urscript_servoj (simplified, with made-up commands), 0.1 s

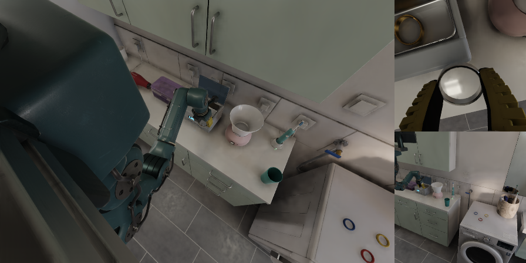R joints -111 -30 74 61 -4 -91 18, -70 398 1009, -1 24 -97, 100 4 0, 53. Torso joints 460. Base. Camera 159 51 1640, -30 38 -87, 78 62 0
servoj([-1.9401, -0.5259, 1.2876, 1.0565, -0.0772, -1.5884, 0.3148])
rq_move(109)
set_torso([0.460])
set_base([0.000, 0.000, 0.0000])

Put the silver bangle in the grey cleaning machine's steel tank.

servoj([-1.9519, -0.2681, 1.2001, 0.8610, -0.0768, -1.5701, 0.3179])
rq_move(165)
